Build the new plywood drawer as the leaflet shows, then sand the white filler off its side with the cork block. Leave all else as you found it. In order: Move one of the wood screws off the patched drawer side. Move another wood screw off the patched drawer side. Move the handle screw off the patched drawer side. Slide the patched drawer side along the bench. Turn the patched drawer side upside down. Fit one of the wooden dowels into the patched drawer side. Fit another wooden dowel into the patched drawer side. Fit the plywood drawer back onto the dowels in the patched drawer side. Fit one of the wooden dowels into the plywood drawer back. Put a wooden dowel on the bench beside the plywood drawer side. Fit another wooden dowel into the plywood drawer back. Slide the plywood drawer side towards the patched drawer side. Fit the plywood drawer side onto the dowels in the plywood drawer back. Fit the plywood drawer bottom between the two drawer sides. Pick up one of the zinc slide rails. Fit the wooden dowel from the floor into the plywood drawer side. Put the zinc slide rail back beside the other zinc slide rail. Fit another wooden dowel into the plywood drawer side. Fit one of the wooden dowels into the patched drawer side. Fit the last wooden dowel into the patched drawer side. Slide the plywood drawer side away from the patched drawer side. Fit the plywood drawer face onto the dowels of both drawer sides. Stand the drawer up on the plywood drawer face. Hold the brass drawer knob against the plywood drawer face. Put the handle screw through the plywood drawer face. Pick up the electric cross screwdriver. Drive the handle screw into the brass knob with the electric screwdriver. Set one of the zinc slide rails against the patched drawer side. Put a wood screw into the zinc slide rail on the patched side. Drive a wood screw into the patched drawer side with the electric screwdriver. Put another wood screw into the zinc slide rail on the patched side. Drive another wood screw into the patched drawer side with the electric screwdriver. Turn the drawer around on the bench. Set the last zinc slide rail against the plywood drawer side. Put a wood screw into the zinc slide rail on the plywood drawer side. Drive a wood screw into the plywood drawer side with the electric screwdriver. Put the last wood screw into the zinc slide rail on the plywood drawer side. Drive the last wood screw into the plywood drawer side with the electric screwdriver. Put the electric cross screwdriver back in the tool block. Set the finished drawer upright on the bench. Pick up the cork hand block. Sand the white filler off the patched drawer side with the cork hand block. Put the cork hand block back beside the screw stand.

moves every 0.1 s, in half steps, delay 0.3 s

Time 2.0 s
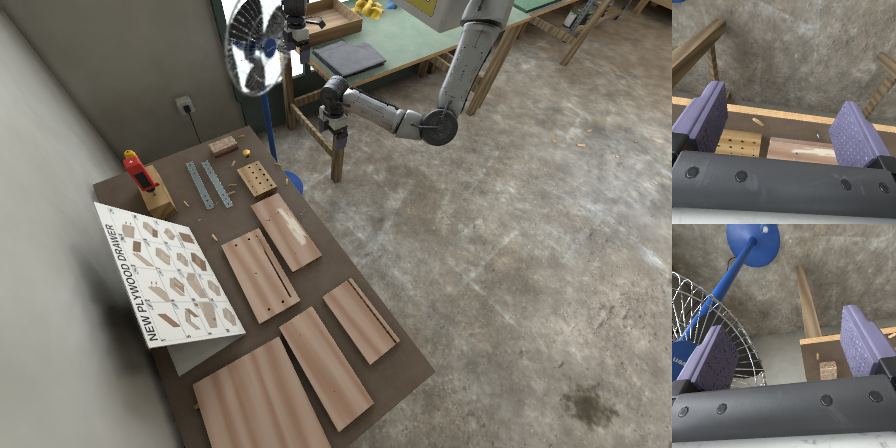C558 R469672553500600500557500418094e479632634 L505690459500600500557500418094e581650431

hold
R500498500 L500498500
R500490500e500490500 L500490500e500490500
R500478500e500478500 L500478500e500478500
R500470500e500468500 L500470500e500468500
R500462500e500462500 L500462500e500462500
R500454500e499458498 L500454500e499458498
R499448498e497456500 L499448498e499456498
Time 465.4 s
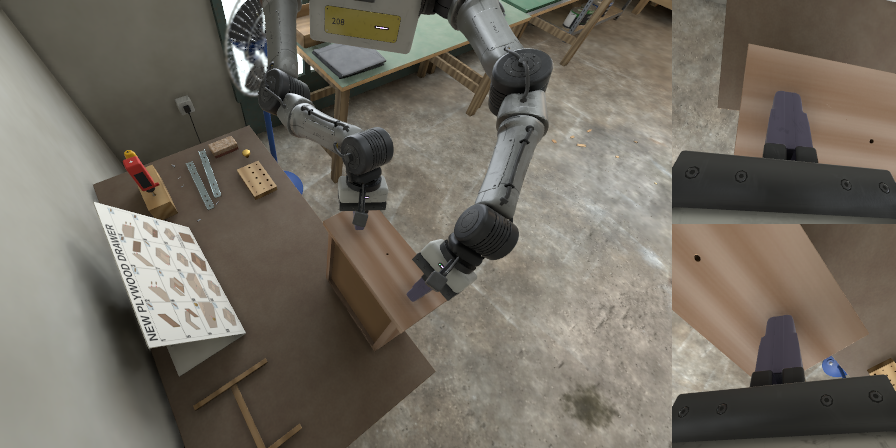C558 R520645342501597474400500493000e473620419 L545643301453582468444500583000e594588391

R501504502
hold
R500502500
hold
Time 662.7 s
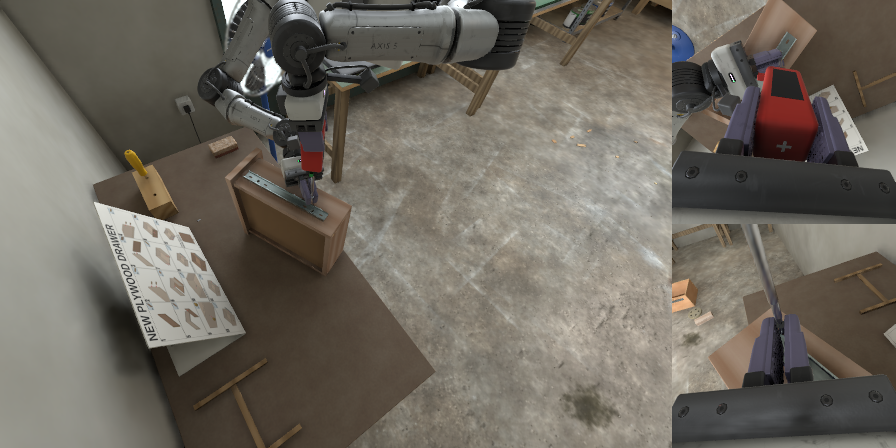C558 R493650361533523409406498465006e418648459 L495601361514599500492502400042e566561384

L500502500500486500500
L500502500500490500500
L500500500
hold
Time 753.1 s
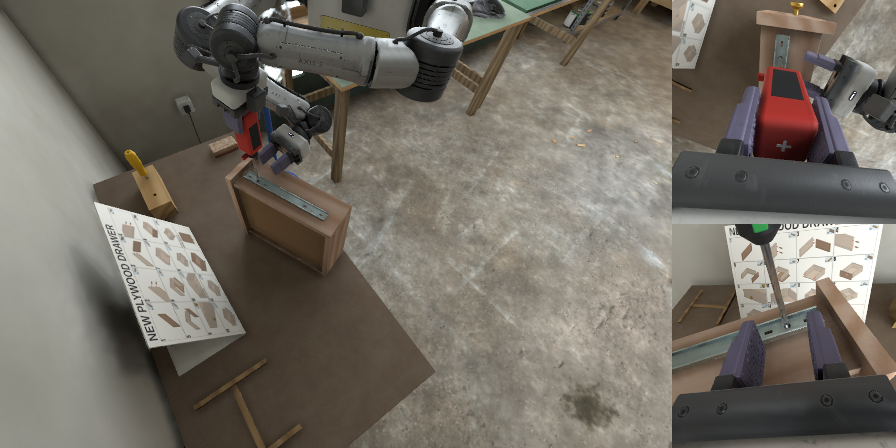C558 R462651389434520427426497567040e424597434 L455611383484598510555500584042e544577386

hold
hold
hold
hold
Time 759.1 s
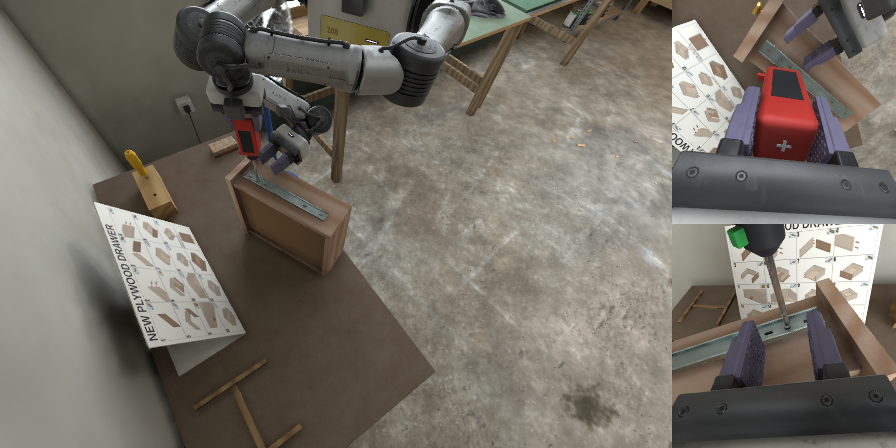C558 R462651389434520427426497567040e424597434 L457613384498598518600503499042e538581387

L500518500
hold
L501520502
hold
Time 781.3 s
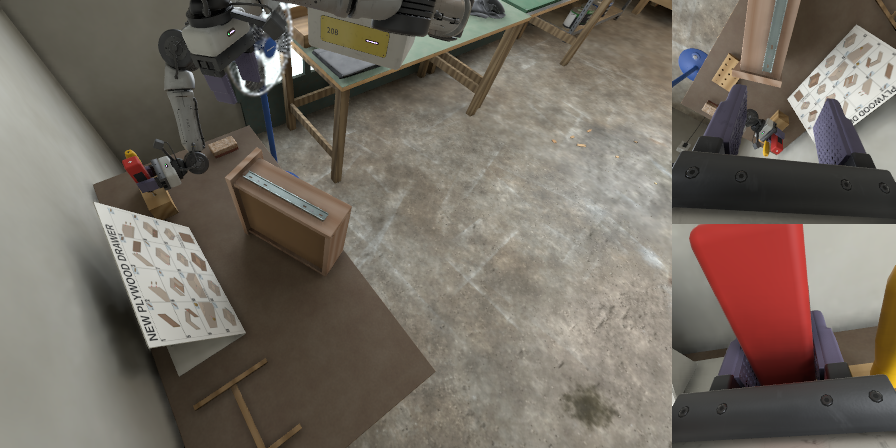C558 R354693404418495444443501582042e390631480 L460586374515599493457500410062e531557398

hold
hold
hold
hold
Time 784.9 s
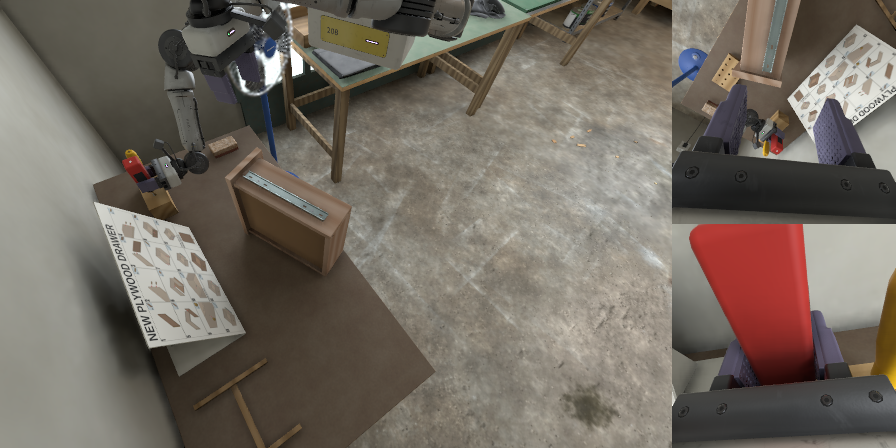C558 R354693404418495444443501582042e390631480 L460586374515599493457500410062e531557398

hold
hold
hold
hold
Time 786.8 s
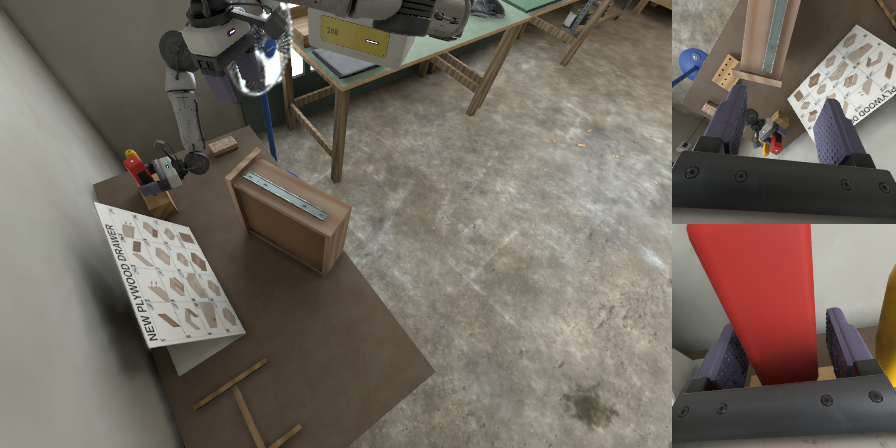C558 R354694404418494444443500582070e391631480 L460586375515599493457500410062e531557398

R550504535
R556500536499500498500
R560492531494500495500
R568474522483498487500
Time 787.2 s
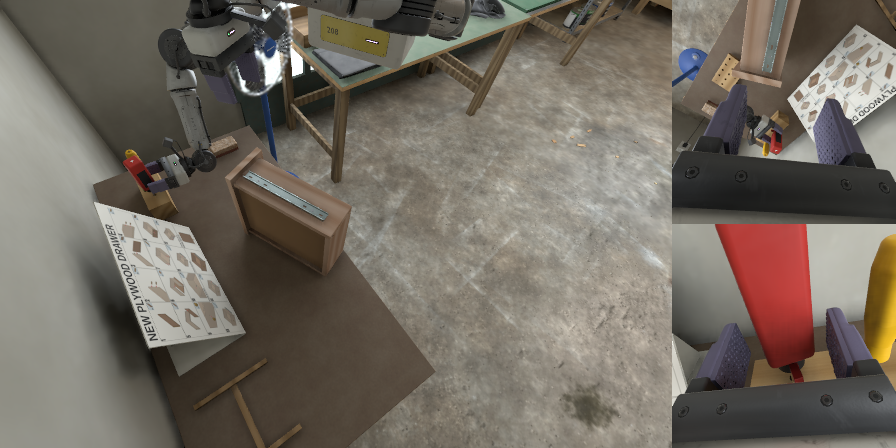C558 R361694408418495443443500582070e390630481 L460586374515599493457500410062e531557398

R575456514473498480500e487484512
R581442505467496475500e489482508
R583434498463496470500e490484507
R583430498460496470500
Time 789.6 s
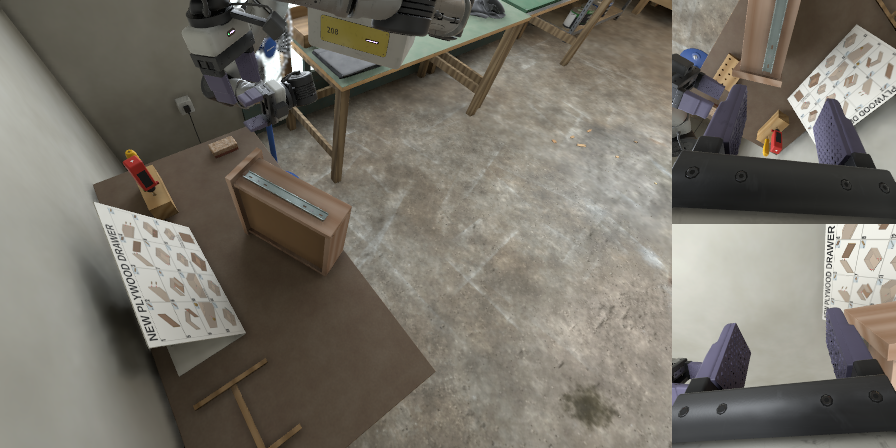C558 R447632415424500435498600502070e413659479 L460586375515599493457500410062e531557398

B500500542
B500500556
B500500564
B500500566
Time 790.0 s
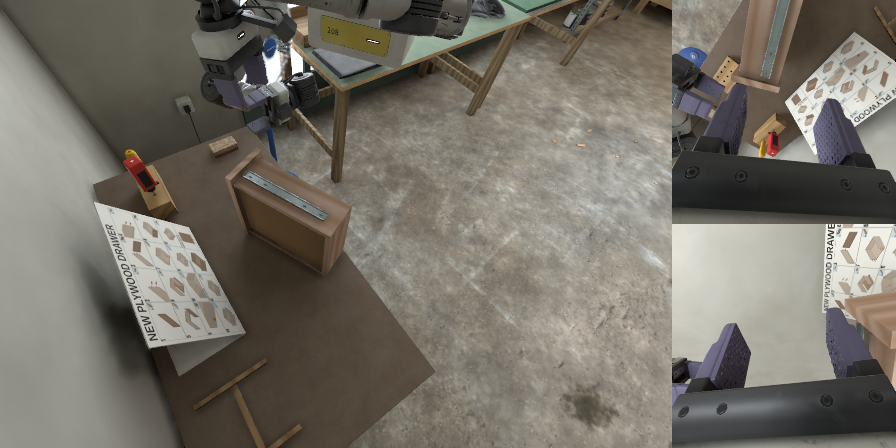C558 R451632411427500432498600502070e414658476 L467586372515599494462500408062e534557398

B500500564
B500500556
B500500543
B500500526
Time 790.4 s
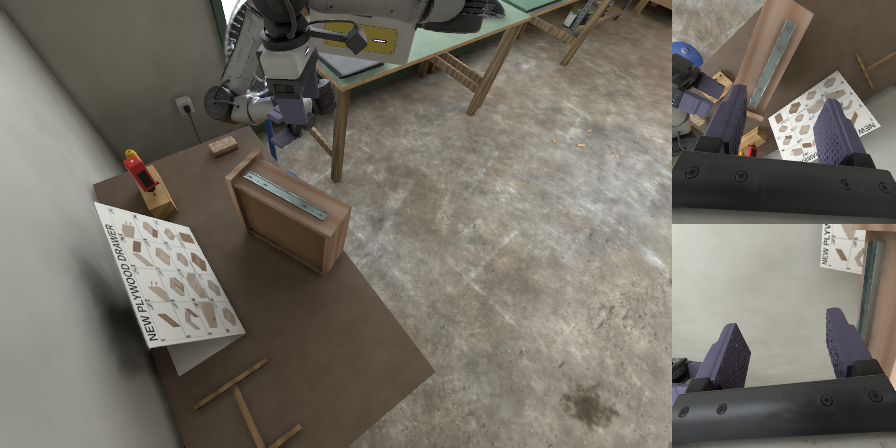C558 R470632399441500419498600502070e421658456 L493586363516599497480500402062e553557402

hold
hold
R498538501500500500480e504534542 B500500500
R498578501e509564583
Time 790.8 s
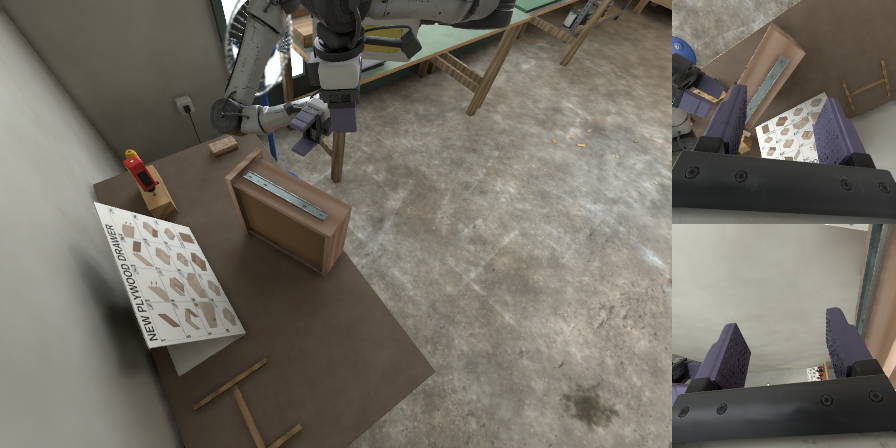C558 R482632393450500413498600501070e428658443 L509586360516599499491500400062e567557406

R499598506e514572604
R497596502e516560600
R496596501e508538576
R497588502
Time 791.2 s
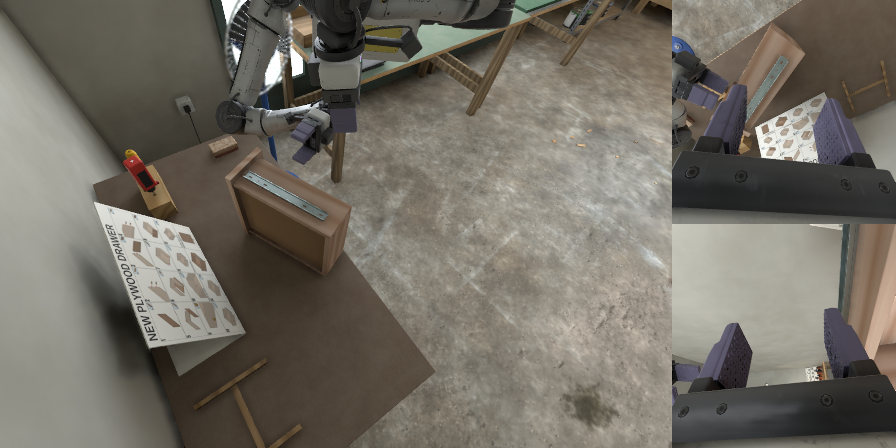C558 R482643393450500413498600501062e429665451 L509586360517599499491500400062e567557406

R498554501
R500520500503500500500
hold
R500500500
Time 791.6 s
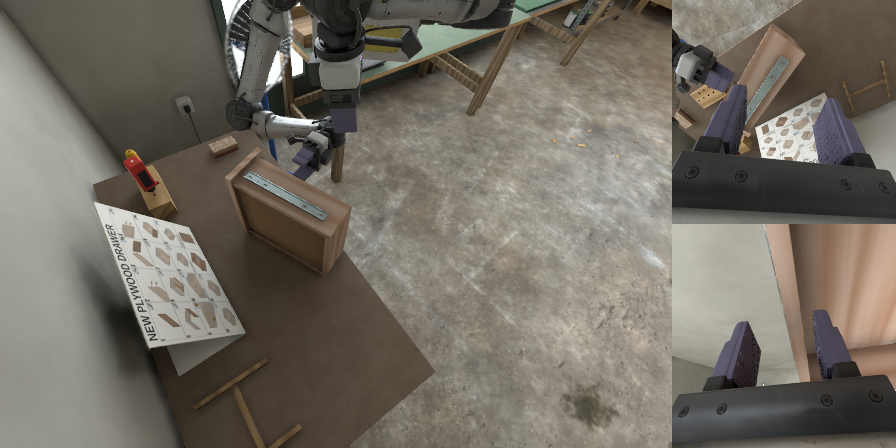C558 R481662394450500413498600501050e431674467 L509586360517599499491500400062e567557406

R499500498
R493500490
R487498479
R480498470499500498500
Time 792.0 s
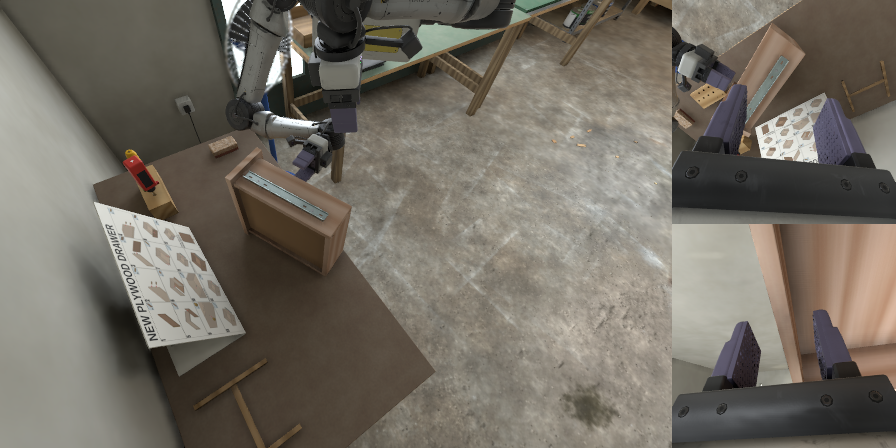C558 R481662394450501413497600502050e431674468 L509586360517599499491500400062e567557406

R478500464
R477500462
R479500461
R479500461
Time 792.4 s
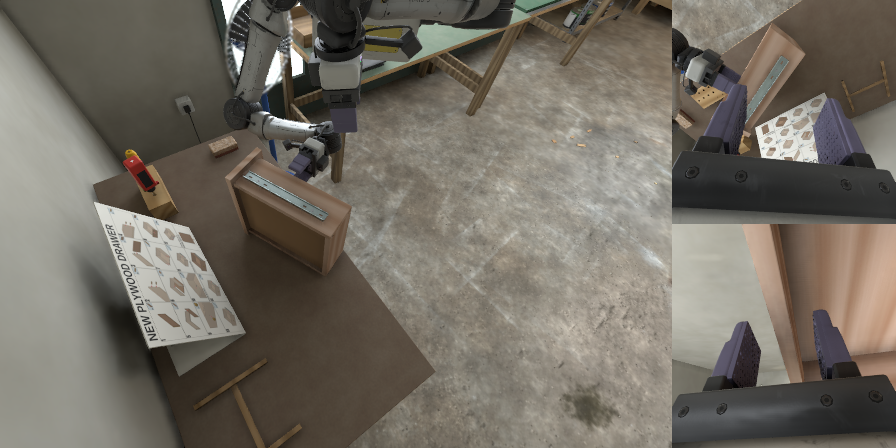C558 R478662389450501413498600502050e430673466 L509586360517599499491500400062e567557406

R480500465
R487500479
R495500494e494494492
R500500500
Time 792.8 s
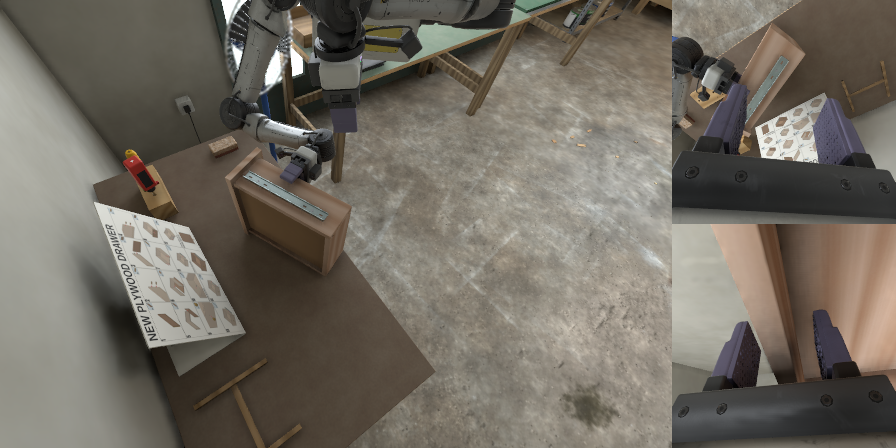C558 R474662380450501413498600502050e428671463 L509586360517599499491500400062e567557406

R500500500500500500460
R500500500500500500460
R500500500500500500460
R500500500500500500460
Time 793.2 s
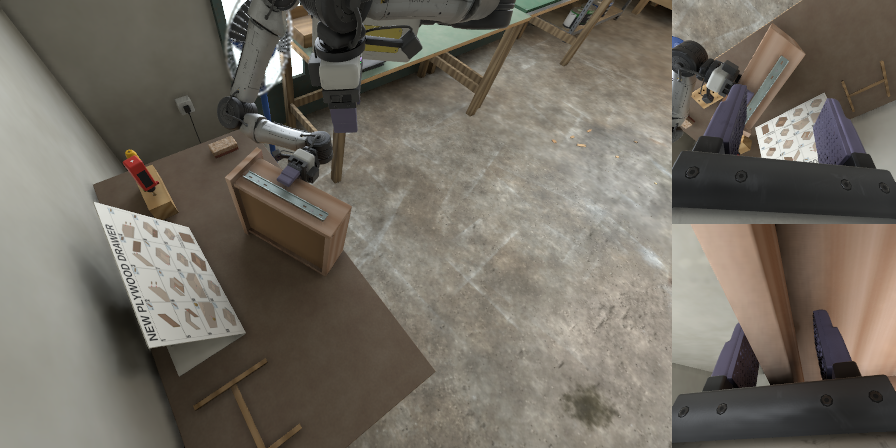C558 R473662379450501413498600502050e426670462 L509586360517599499491500400062e567557406

R500500500500500500461
hold
hold
hold
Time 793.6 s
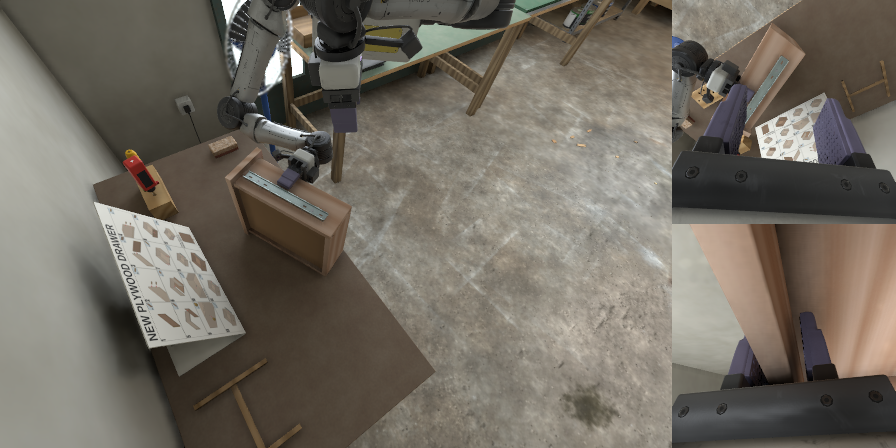C558 R473662379450501413498600502025e426670462 L509586360517599499491500400062e567557406

hold
hold
R493498488506500495500
R484496475514500492500
R475490459521500487500
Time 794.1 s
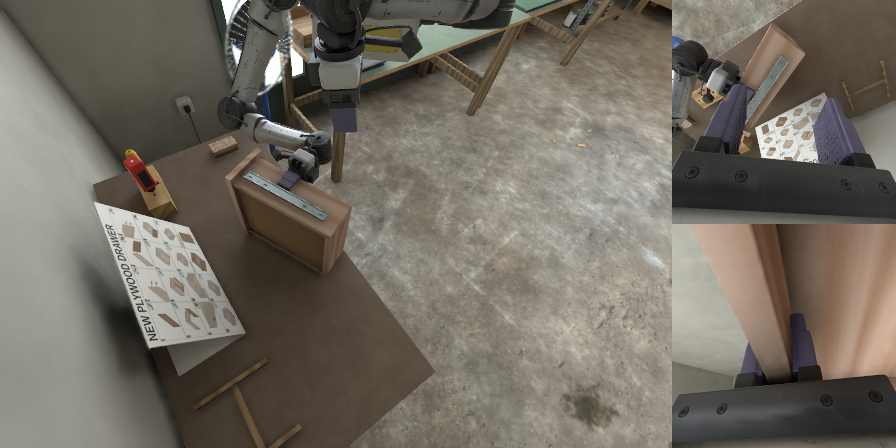C558 R473662379450500413497600501015e426670462 L509586360517599499491500400062e567557406

R474486457525502484500
R486478481527504480500
R510472510528504477500
R532474534523502481500
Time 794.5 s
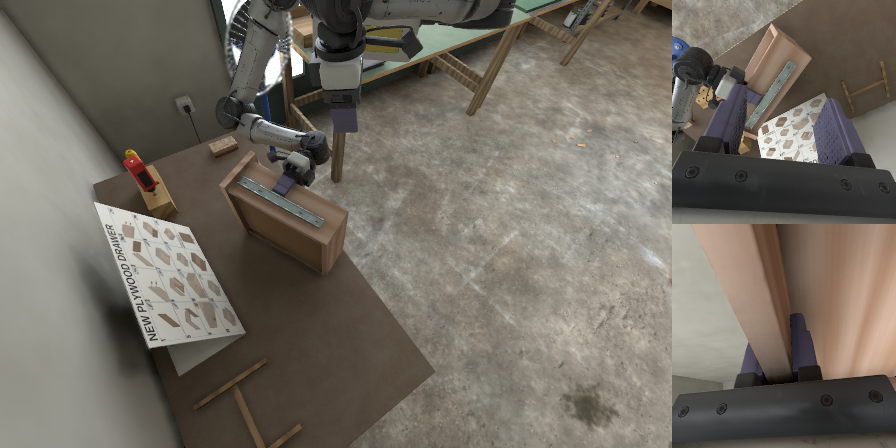C558 R469661372452512413502599512015e425668459 L509586360517599498491500400062e567557406

R539484546517500485500
R538492552518500487500e528514504
R532504544523500483500e527512503
R512518509525500484500
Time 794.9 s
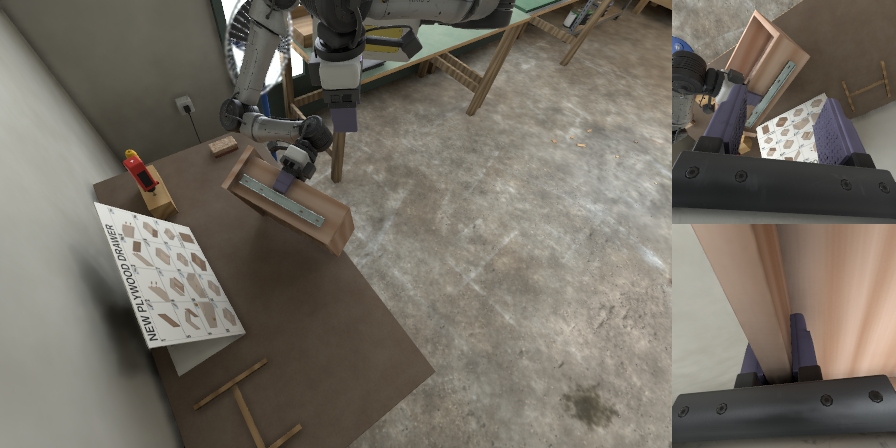C558 R472660376452537420516593534015e429668456 L509586360517599499491500400062e567557406

R489526471523502483500
R471522450522502486500
R467518445524502485500
R469520448524502482500
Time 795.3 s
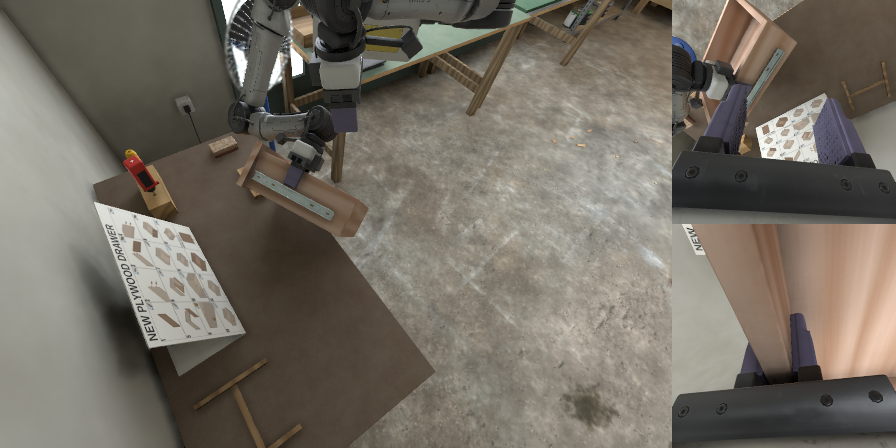C558 R477664382458556429526583550015e434671457 L509586360517599499491500400062e567556406

R472524451526502481500
R473530453526502481500
R473532453526502481500
R474536457526502481500
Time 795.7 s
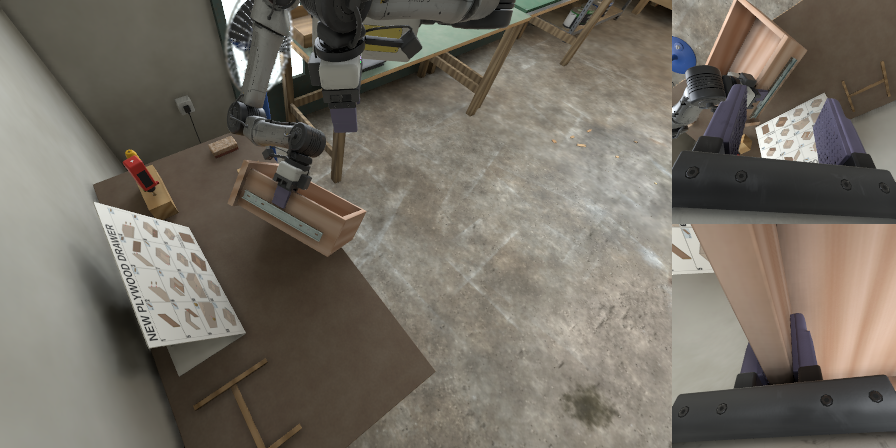C558 R470671371463571440534570563015e435669454 L509586360517599499491500400062e567556406

R475538459526502481500
R477542462526502481500
R478544464527502480500
R481548467527502480500
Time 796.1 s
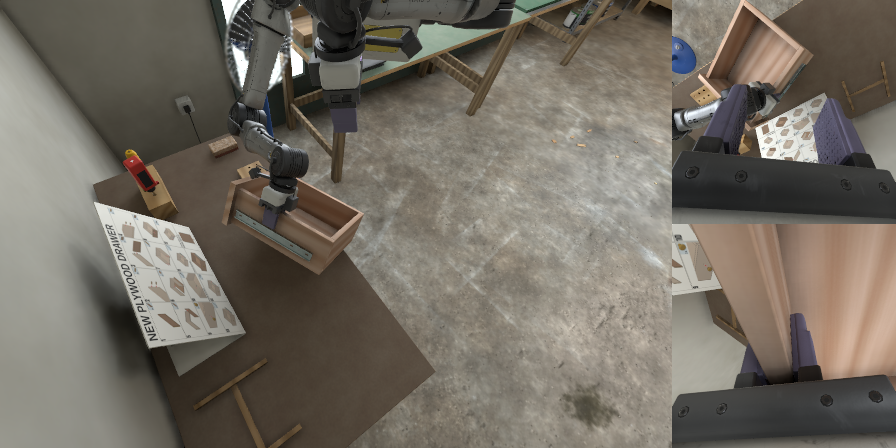C558 R463680361471585455541553574015e436667448 L509586360517599499491500400062e567556406

R483548470527502480500
R485548473526502481500
R488546477525502479500
R490540483523502483500
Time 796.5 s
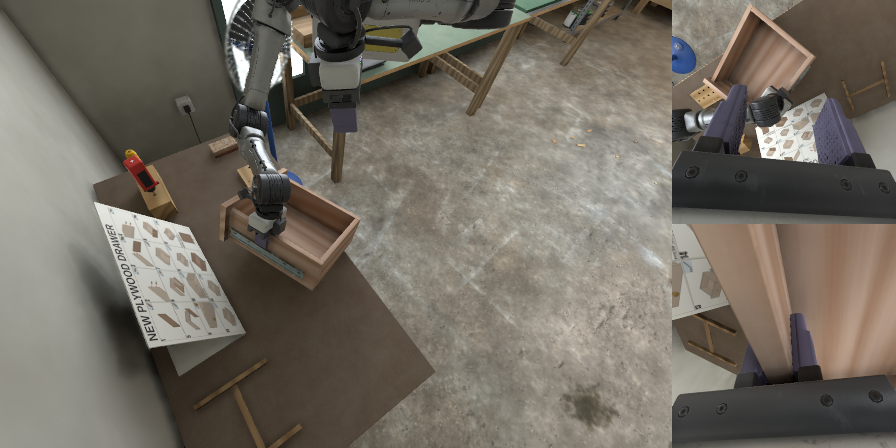C558 R458692353480594472547534582015e439663442 L509586360517599499491500400062e567556406

R492530486518502487500
R495524489516502488500
R496522491515502489500
R497518492514502492500
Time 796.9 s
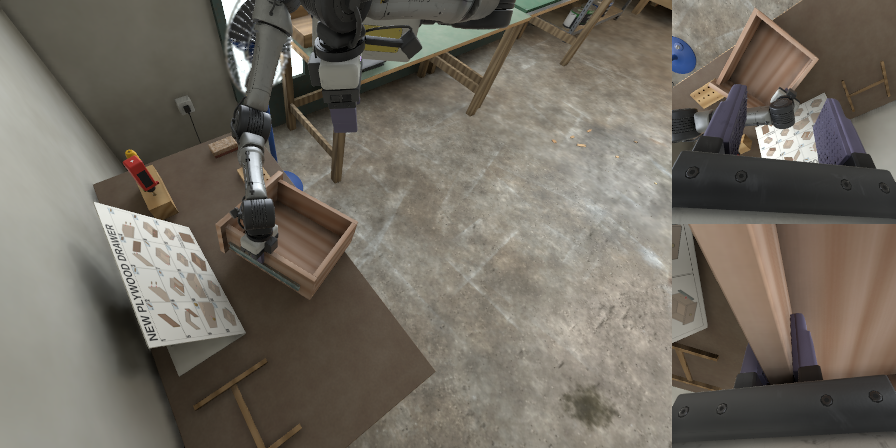C558 R455702349489598486549517585015e443659435 L509586360517599499491500400062e567556406

R497514492512502493500
R498512494511502495500
R498510494511502495500
R499504496
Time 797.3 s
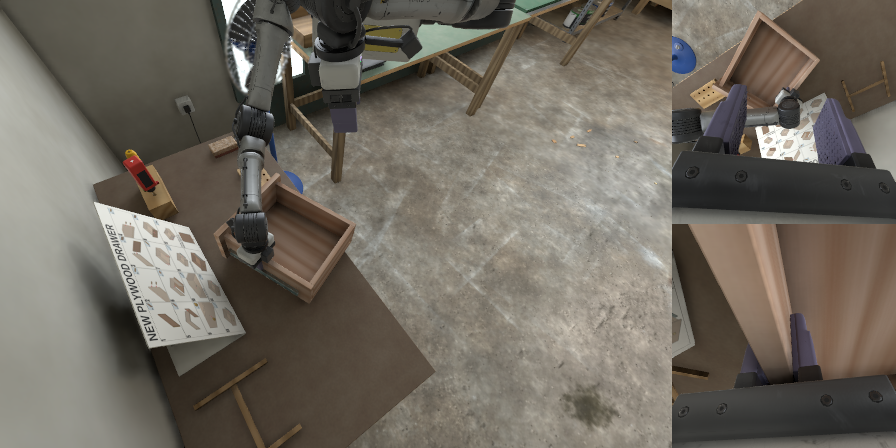C558 R454710346496600496550506586015e447654429 L509586360517599499491500400062e567556406

hold
hold
R502498499504502502525
hold
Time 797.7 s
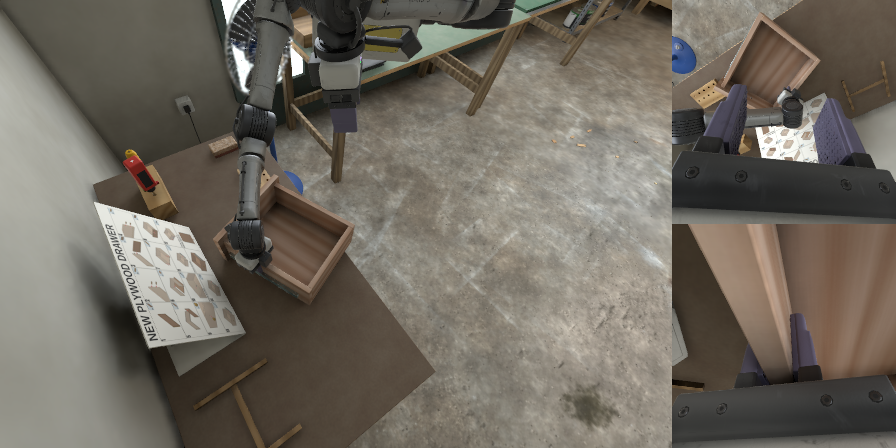C558 R453713346500600500550500587015e449651426 L509586360517599499491500400062e567556406

hold
hold
hold
hold
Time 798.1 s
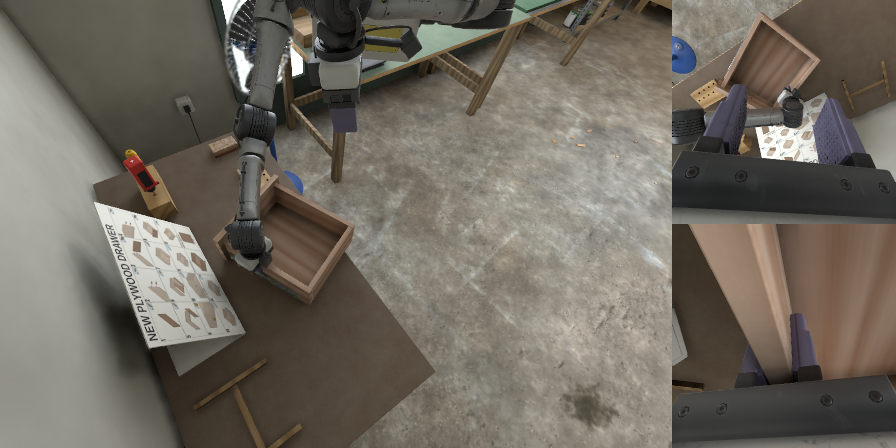C558 R453713346500600500550500587015e449651425 L509586360517599499491500400062e567556406

R501504504503502500500
R500502503
hold
hold
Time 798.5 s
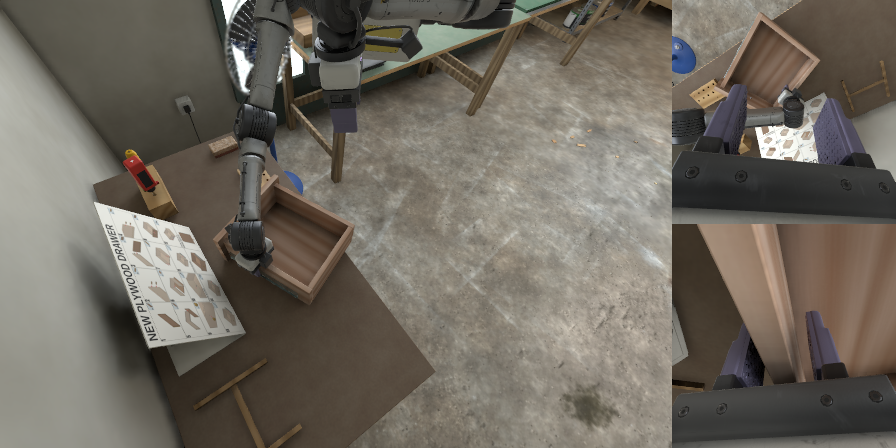C558 R454713345499600501551499586040e450650425 L509586360517599499491500400062e567556406

hold
hold
R500494500 L500494500
R500484500e500484500 L500484500e500484500
R500472500e500468500 L500472500e502470499
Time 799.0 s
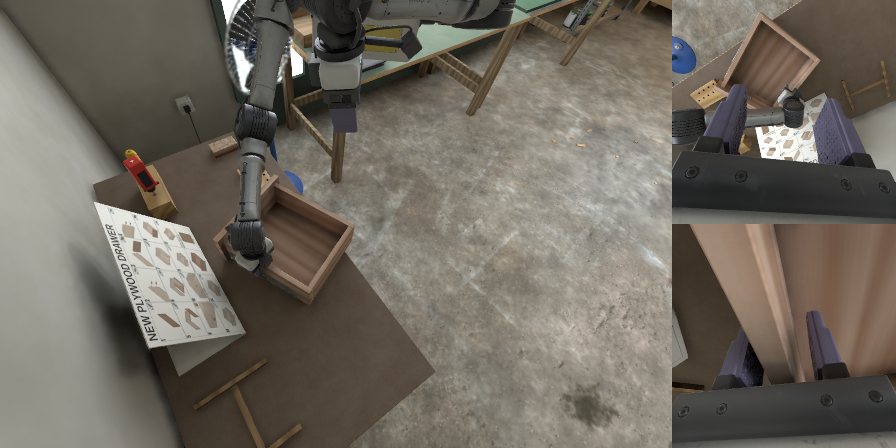C558 R454713346499600502551499586040e450650425 L509586360517599499491500400062e567557406

R500462497e502458499 L500462500e502460499
R500454500e498460501 L500454500e498458501
R501446502e495460504 L500444500e497452502
R498450501e497458502 L500450500e498454501
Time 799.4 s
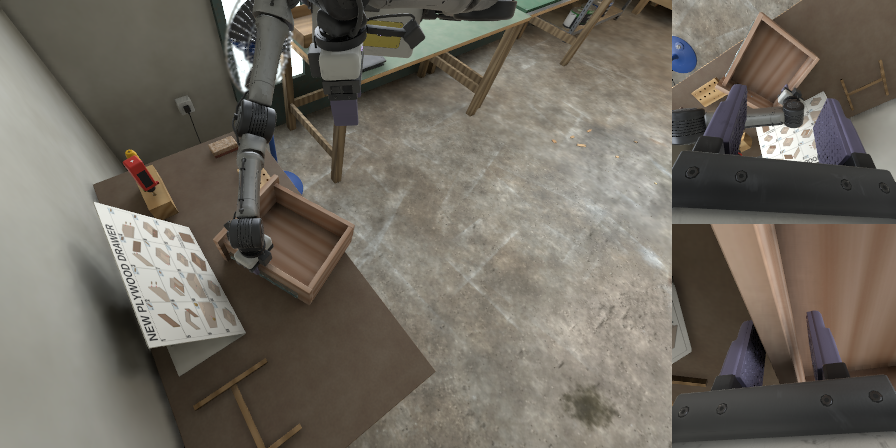C558 R454708345499600502551499586040e450647425 L509582360517599498491500400062e567553406

R500454500e500456500 L500454500e498456501
R500458500e500456500 L500458500e500458500
R500456500e500458500 L500456500e498458501
R500460500e500458500 L499460498e500460500
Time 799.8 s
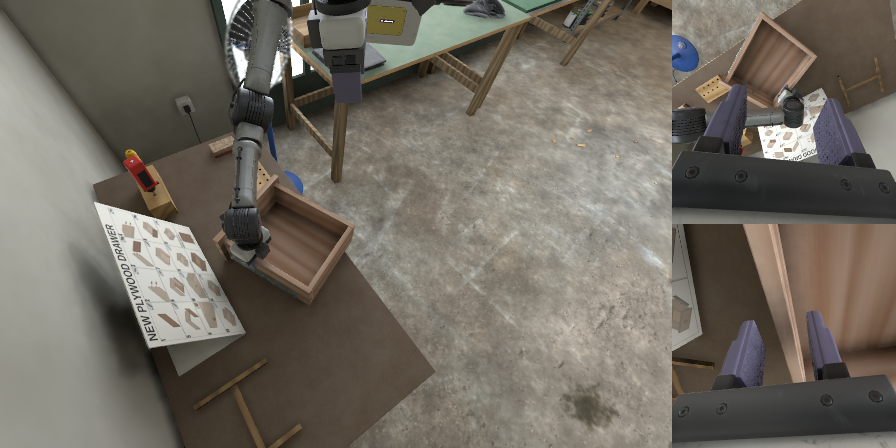C558 R453697345499600501551499586040e449638425 L509571360517599499491500400062e567543407

R500460500e500458500 L500460500e500458500
R500460500e502458499 L500462500e502460499
R500458500e500458500 L500460500e502458499
R500460500e500458500 L500458500e500458500
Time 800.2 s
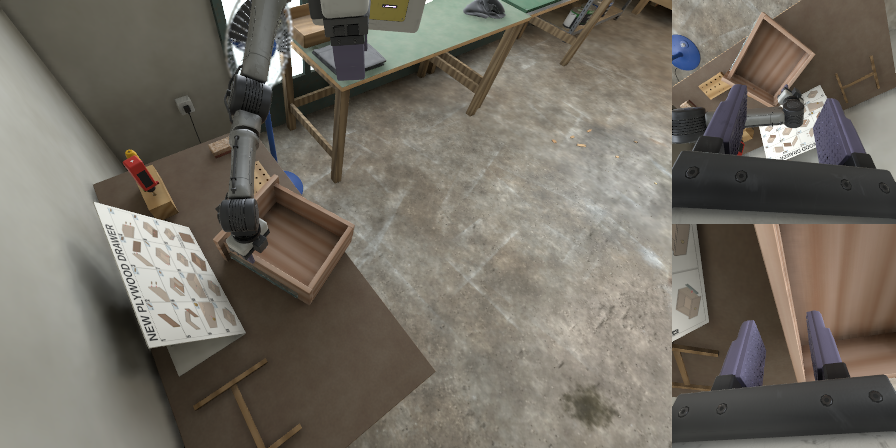C558 R454689346499600502551499586040e449629425 L509562360517599499491500400062e566534407

R500460500e500458500 L500458500e500458500
R500458500e500458500 L500458500e500458500
R502456499e500458500 L500458500e500458500
R500458500e500460500 L500458500e500458500
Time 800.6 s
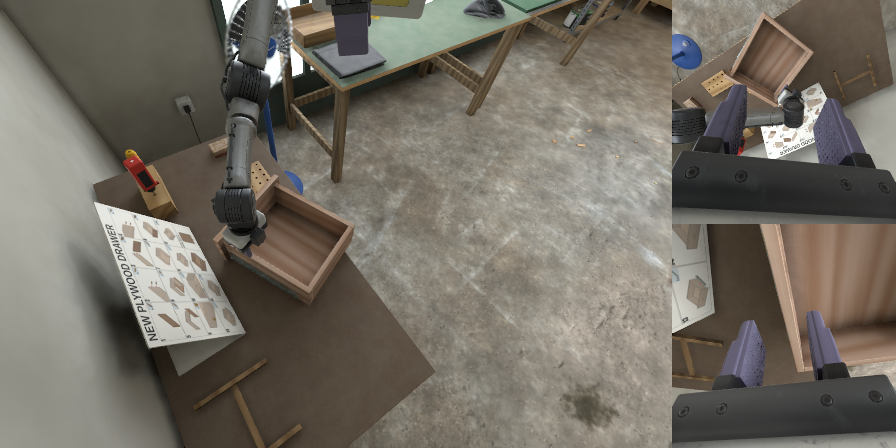C558 R453680346499600502551499586040e449620425 L509553360517599499491500400062e567525407

R500460500e500460500 L500460500e500460500
R500462500e500460500 L500460500e500460500
R500466500e502460499 L500466500e502462499
R500474500e506460498 L500476500e505466496
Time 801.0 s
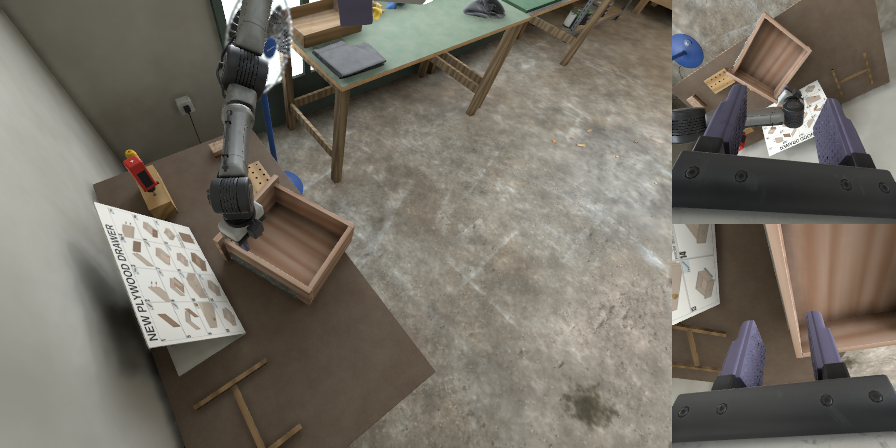C558 R454670345499600502551499586040e449611425 L509544360517599499491500400062e567517407

R500486500e504474499 L500488500e505480496
hold
hold
hold
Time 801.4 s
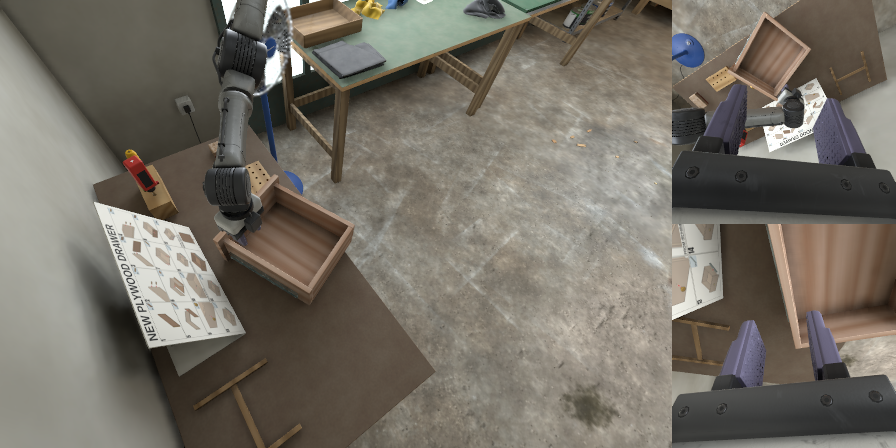C558 R454664345499600502551499586040e450602425 L509538360517599498491500400062e567508406

hold
hold
R493506520500500500540 L500498500
R482514543500500500540
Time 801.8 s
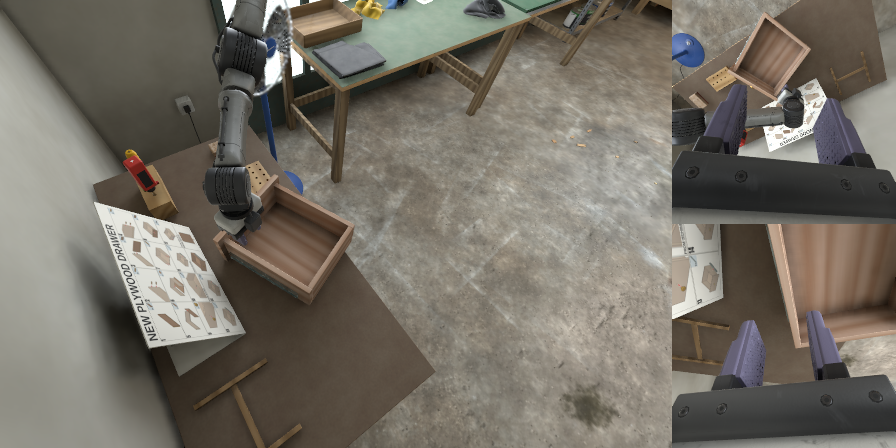C558 R454664346499600502551499586040e450601425 L509538360517599499491500400062e567508406

R469528572500500500540
R462532587500500500537
R459536597
R459536597
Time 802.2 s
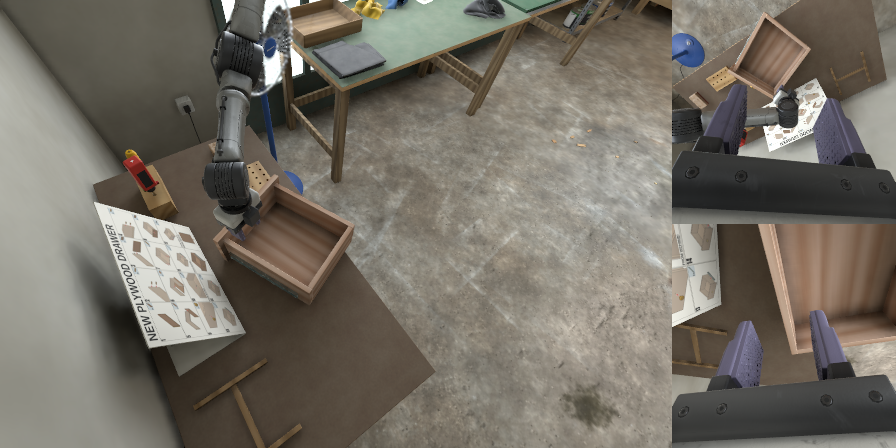C558 R451666352499600501551499586049e446606429 L509538360517599499491500400062e567508406

R459536597
R458534595
R458534595
R459536597500496500500
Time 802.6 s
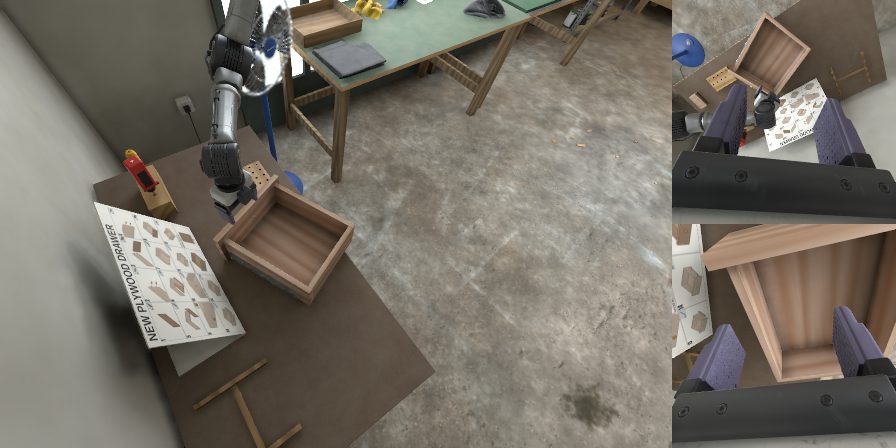C558 R443673372499600501551499586082e435618449 L509537360517599499491500400062e567508406

R459536597500490500500
R459534597502482499500
R458534595502472499500
R458534595500464500500
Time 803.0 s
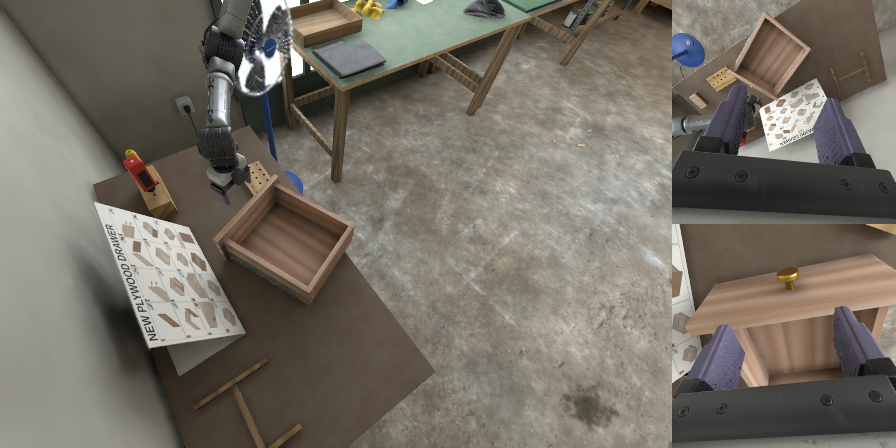C558 R434681393499600501549500587082e424623470 L509537360517599499491500400062e567508406

R459536597500462500500
R461534596500462500500
R458534595500462500500e460470574
R458534595500462497500
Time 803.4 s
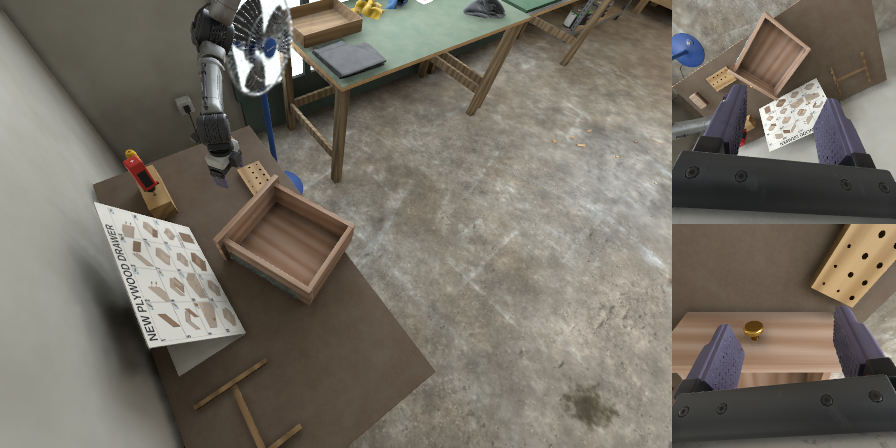C558 R425688413499600501529499596082e414621488 L509537360517599499491500400062e567508406

R459536597500462497500
R458534595500464500500
R458534595500464500500
R461534596500462500500
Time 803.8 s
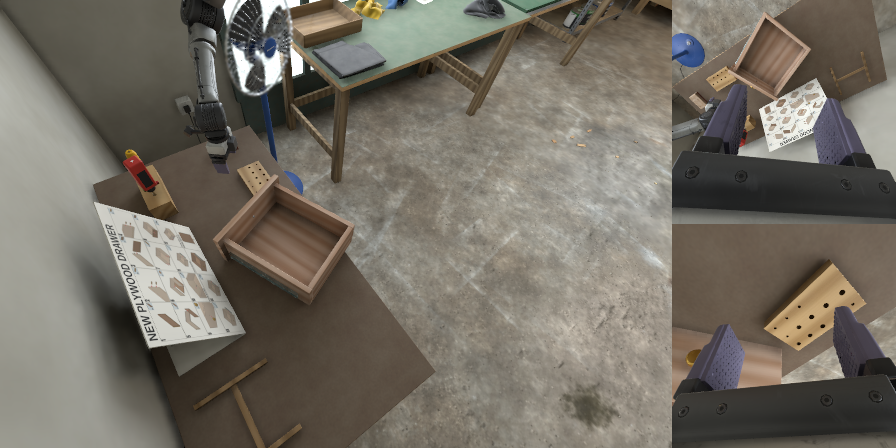C558 R416696434500600501501499600082e405614504 L509538360517599499491500400062e567508406

R459534597500462500500
R459534597499462498500e482464536
R458534595499462498500
R460532591500464500500
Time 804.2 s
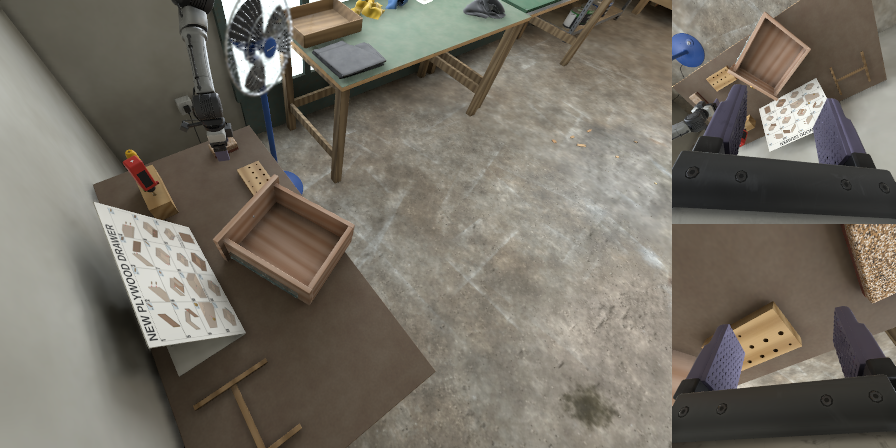C558 R408703454499600500473499596082e398605515 L509537360517599499491500400062e567508406

R467526574500470500500
R476518555500478500500
R489510528
R497504510
